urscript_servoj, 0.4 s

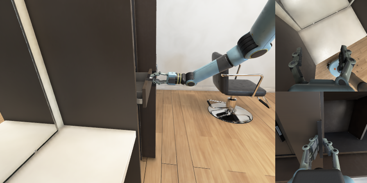R joints -17 45 60 20 45 -61, 417 -620 963, 100 -2 3, -3 0 100, 8. L joints 41 7 85 25 -99 156, 640 224 1118, 42 -30 -85, -51 -86 5, 104. Torso joints 593. Camera 343 207 1244, 18 -89 -41, -98 -17 -5
servoj([-0.2954, 0.7892, 1.0427, 0.3523, 0.7901, -1.0571]) # right
rq_move(236) # right
servoj([0.7098, 0.1285, 1.4806, 0.4333, -1.7202, 2.7229]) # left
rq_move(0) # left
set_torso([0.593])

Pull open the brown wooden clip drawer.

servoj([-0.5598, 0.8600, 1.1527, 0.5630, 0.8999, -1.1650]) # right
rq_move(255) # right
servoj([0.7082, 0.1274, 1.4862, 0.4304, -1.7227, 2.7244]) # left
